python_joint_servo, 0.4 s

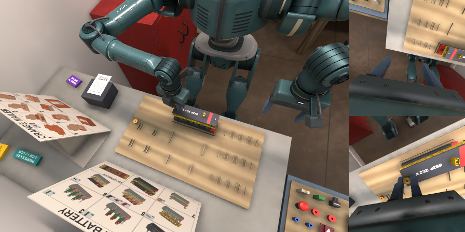R joints 84 33 -90 115 -96 89 -87, 380 -85 112, 0 0 -100, 18 98 0, 18. L joints 132 62 -124 126 -72 83 56, 353 256 213, 0 0 -100, -1 -100 0, 80. Torso joints 397. Base. Camera 663 97 701, -37 -26 -89, -38 92 -11
right.servo_j([1.467, 0.571, -1.565, 2.006, -1.668, 1.560, -1.521])
right.gripper.move(0.018)
left.servo_j([2.311, 1.089, -2.166, 2.202, -1.265, 1.452, 0.984])
left.gripper.move(0.080)
torso.move(0.397)
base.move(0.000, 0.000, 0.000)

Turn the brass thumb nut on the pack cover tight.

right.servo_j([1.429, 0.572, -1.524, 2.009, -1.691, 1.591, -0.539])
right.gripper.move(0.000)
